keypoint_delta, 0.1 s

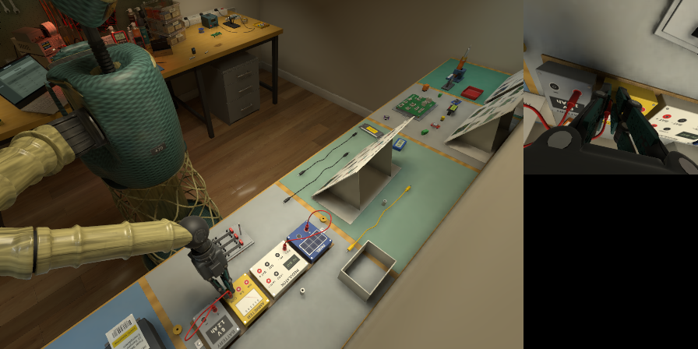R -142 831 308, 28 91 -30, 75 -1 67, 11. Base. Camera 893, -3 73 68, 100 3 0

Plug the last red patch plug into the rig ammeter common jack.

R501499500489500492509500510
